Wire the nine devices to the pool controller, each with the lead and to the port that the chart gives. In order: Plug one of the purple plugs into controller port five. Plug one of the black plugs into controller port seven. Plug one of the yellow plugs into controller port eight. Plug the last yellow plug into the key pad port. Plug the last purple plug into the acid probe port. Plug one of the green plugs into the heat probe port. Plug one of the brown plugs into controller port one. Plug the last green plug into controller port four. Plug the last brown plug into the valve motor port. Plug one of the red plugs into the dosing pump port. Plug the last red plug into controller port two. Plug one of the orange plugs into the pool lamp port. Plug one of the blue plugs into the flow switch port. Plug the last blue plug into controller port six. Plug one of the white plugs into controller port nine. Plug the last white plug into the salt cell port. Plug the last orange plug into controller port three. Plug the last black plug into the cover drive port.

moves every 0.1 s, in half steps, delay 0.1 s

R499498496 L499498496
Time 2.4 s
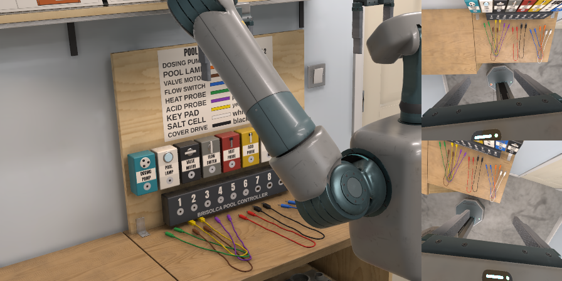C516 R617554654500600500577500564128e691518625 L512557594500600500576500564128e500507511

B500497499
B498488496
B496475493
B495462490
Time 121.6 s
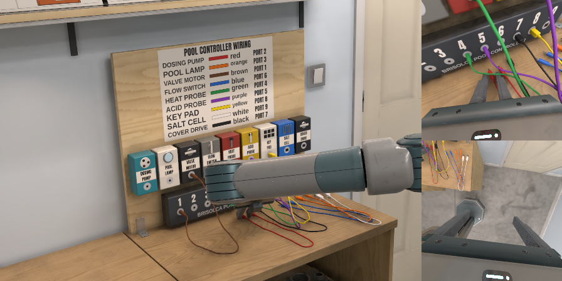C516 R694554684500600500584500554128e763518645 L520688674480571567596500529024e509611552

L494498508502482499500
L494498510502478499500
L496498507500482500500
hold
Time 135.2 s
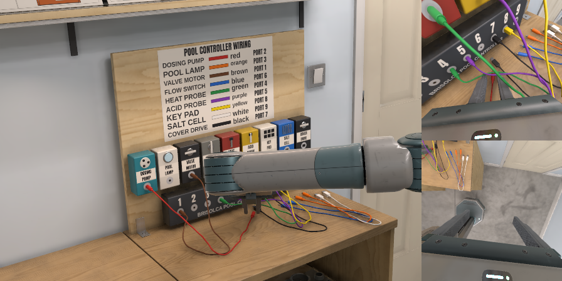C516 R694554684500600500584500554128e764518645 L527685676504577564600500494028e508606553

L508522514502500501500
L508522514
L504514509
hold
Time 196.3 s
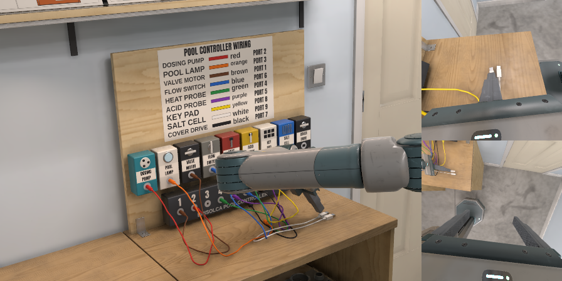C516 R694554684500600500584500554128e763518645 L584684669545582535562500421000e515612570

L554508540
L548518535
L538524527
L527524516
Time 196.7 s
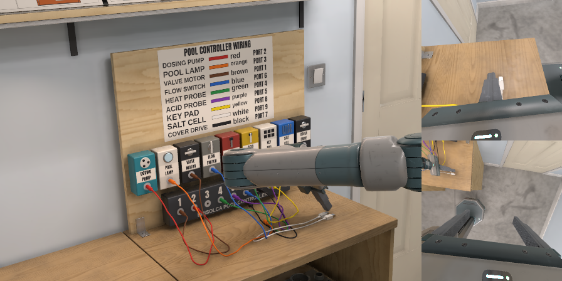C516 R694554684500600500584500554128e763518645 L592686676545582535562500421000e520613580

L515518509
L507508502500500500528
L502502499
hold
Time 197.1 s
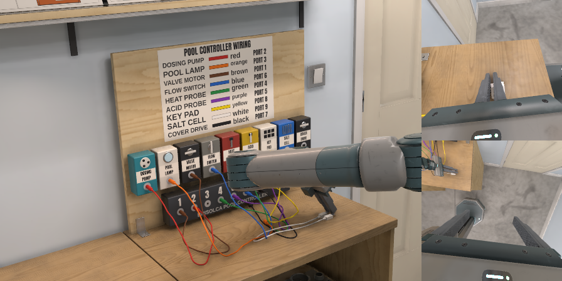C516 R694554684500600500584500554128e764518645 L594689677545582535562500421024e521615581

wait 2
L492498494
L486498487
L476498479
L470498473
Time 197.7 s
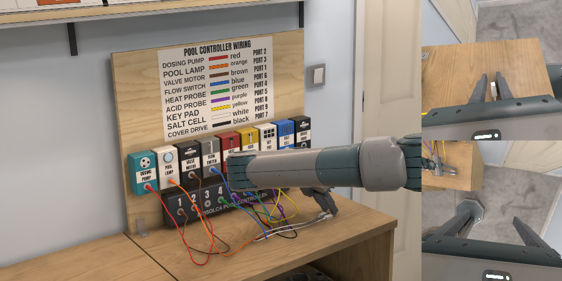C516 R694554684500600500584500554128e764518645 L593689676545582535562500421028e521615581

L465498470e481496468
L463498468e481496466
L466498474e481492468
L474498478
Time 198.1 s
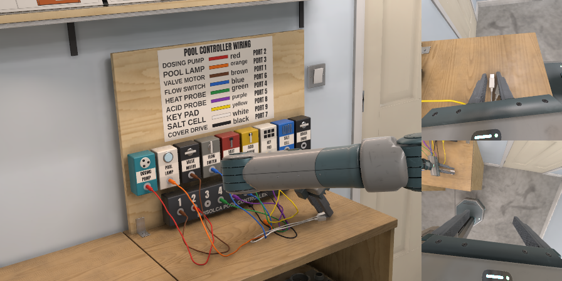C516 R694554684500600500584500554128e764518645 L587689671545582535562500422028e517614574

L484498486
hold
hold
hold
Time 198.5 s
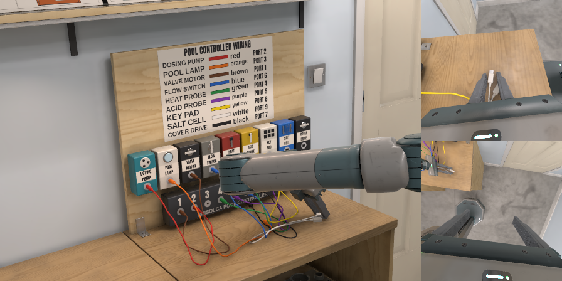C516 R694554684500600500584500554128e763518645 L585689670545582535562500421028e516614572

hold
hold
hold
hold
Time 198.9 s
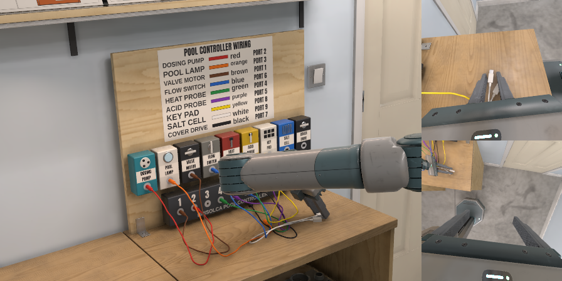C516 R694554684500600500584500554128e763518645 L585689670545582535562500421028e516614572

hold
hold
hold
L497498497502506499500
L495498497502514499500
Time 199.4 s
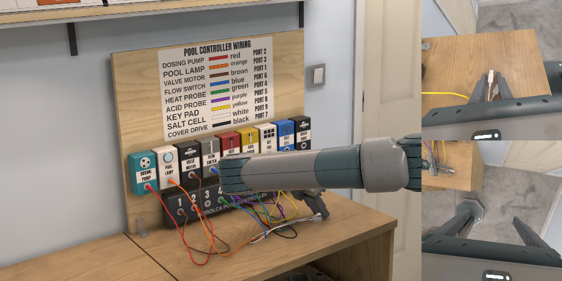C516 R694554684500600500584500554128e763518645 L585689670545582535562500421028e516614572

L493500498500524500500
L491500498500530500500
L494498500500530500500
L494498500500526500500
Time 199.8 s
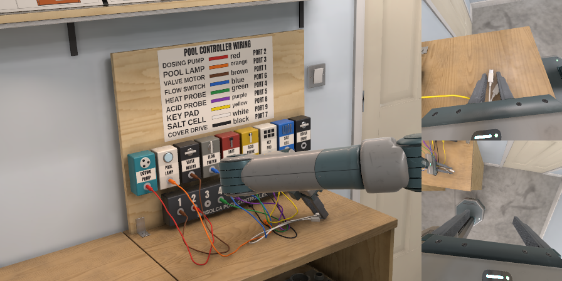C516 R694554684500600500584500554128e763518645 L584689670549582530554500416028e517615573

hold
hold
hold
hold
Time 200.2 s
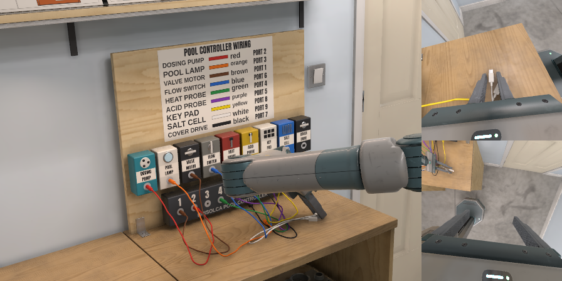C516 R694554684500600500584500554128e763518645 L583689670552582525544499410028e518616575

L499498498502502499472
hold
hold
L499498498500500500500
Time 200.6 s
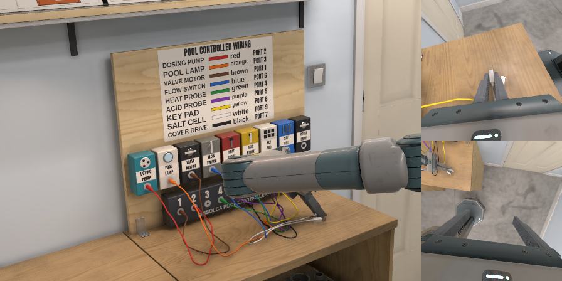C516 R694554684500600500584500554128e764518645 L583689670552582525543500410014e518617575

hold
hold
hold
hold
hold
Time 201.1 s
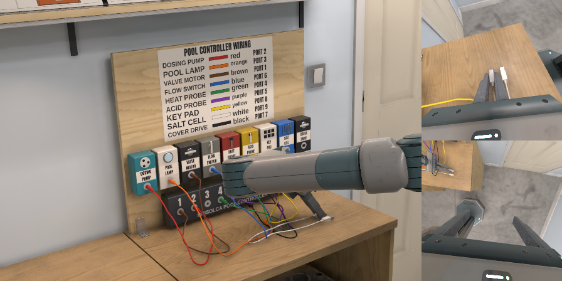C516 R694554684500600500584500554128e764518645 L583689670552582525543500410014e518617575

hold
hold
L499498498500500500510
L499498498500500500509
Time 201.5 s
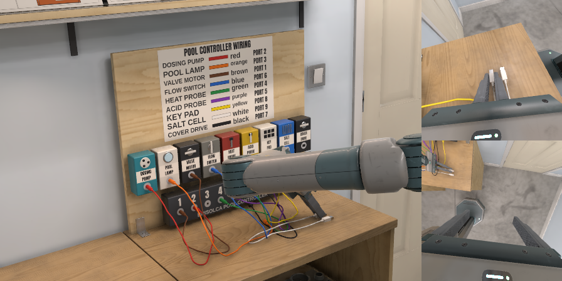C516 R694554684500600500584500554128e764518645 L583689670552582525543500410014e518617575

hold
hold
hold
L499498496
L497498495
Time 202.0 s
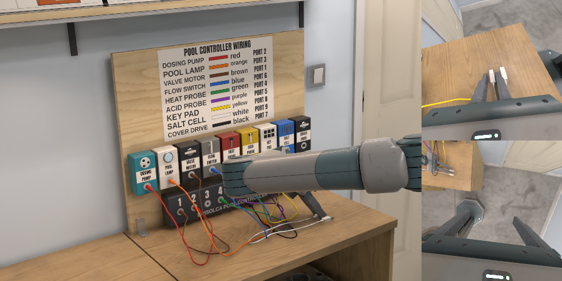C516 R694554684500600500584500554128e764518645 L583689670552582524543500410023e518617575

L495498495501500502500
hold
hold
hold
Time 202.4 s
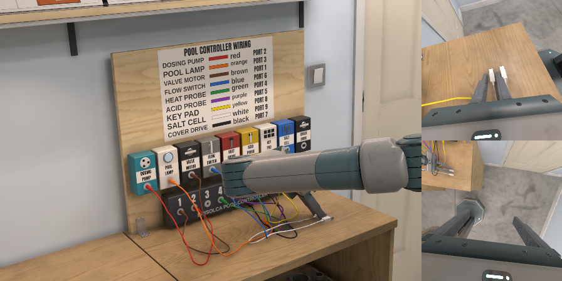C516 R694554684500600500584500554128e764518645 L582689670552582525543500410023e518616575

L501498498500502500477
hold
hold
hold
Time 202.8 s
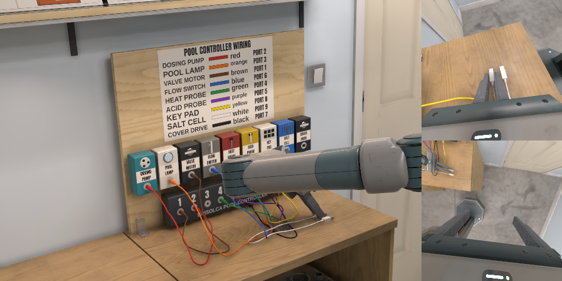C516 R694554684500600500584500554128e764518645 L582689670552582524542500409014e518616575

L499498498
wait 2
L492484492
L484470486
L473448476e481468474
L465434470
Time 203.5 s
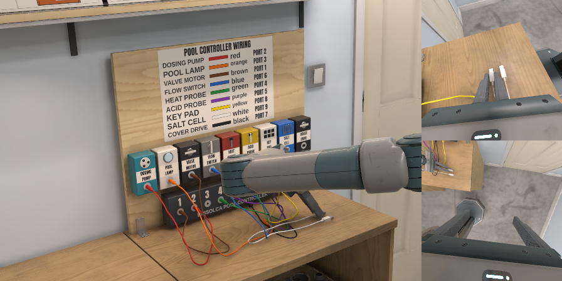C516 R694554684500600500584500554128e764518645 L581686669552582524542500409014e517616574

L458424465
L457418464
L457418464
L457418464
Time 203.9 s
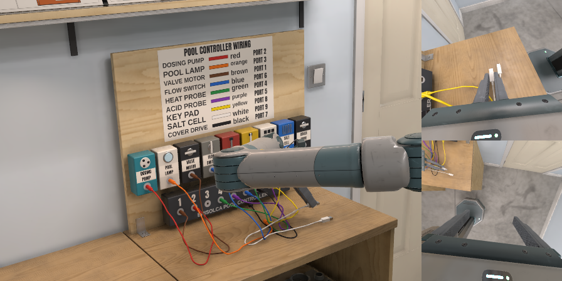C516 R694554684500600500584500554128e764518645 L574673663551582525543500410014e512608566

L457420464e482460461
L456420464e481456457
Re495500503 L457420464
L457418464
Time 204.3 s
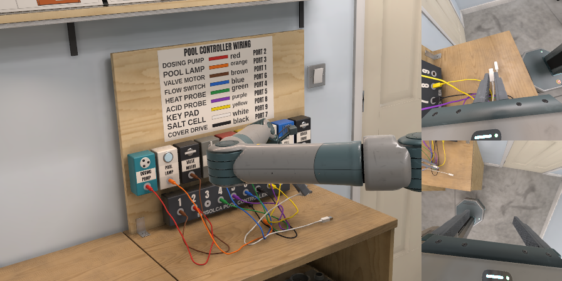C516 R694554684500600500584500554128e764518645 L568662658552582525543500410014e510603561

L456416464
L457418464
L456420464
L457418464
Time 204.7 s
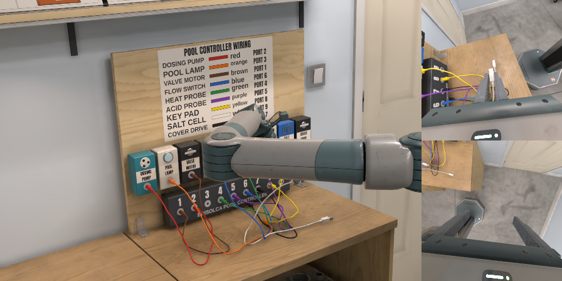C516 R694554684500600500584500554128e763518645 L561649653552582524542500409014e508596554

L456420464
L458420465499498498500
L465420476501488498500
L475428492503474495500
